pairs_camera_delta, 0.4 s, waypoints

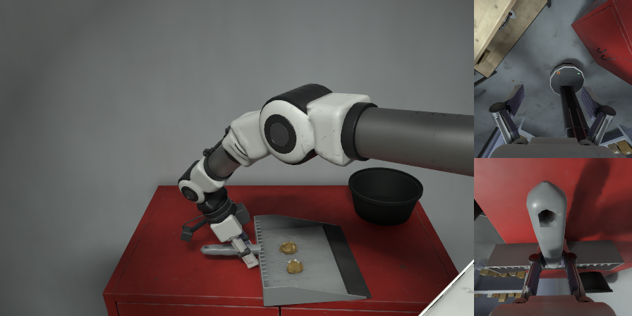R 30 217 907, 48 78 41, -4 -45 89, 20. L -336 138 428, 6 89 44, 77 -32 55, 96. Camera 627, -6 -89 -45

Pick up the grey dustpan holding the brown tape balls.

R: position x=-1 y=-19 z=-10 rotation rx=-0.2 ry=+1.0 rz=-1.3 grip=-20 | L: position x=+0 y=+0 z=+0 rotation rx=+0.1 ry=+0.0 rz=+0.0
